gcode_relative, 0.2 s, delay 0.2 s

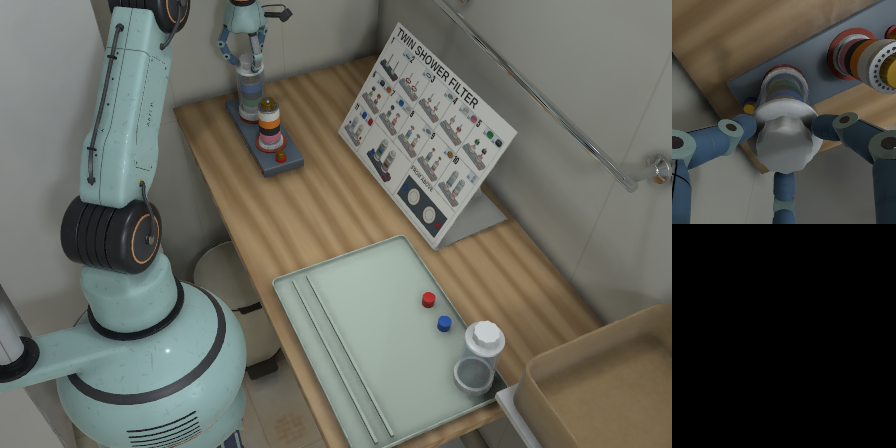R 489 -339 1039, 0 1 -100, -64 77 0, 49, tips 0 -33 147, 28 16 147, -28 16 146. Base. Camera -811 -107 1950, 63 -22 -75, -32 -95 1

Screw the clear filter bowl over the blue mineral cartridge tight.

G91 G1 X0.0 Y0.0 Z0.0 A0.0 B0.0 C0.0 S39.3
M100 (thumb) 0.0 6.4 0.0
M100 (index) -4.1 -2.4 0.0
M100 (middle) 4.1 -2.1 0.1
